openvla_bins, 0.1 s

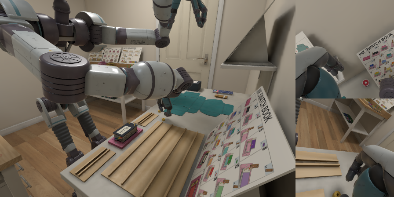R 94 85 804, 2 93 37, -34 -34 88, 19, tips 24 31 133, 25 85 135, 9 54 93. L 166 -338 639, 2 93 36, -84 -18 51, 119, tips 22 14 152, 30 -130 154, 6 -130 154. Base. Camera 412, -2 -93 -36

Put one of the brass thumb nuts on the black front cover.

129 130 129 128 121 125 39 128 128 128 128 128 128 128 128 128 128 128 128 128 128 128 255 128 128 128 128 128 128 128 128 128 128 128 128
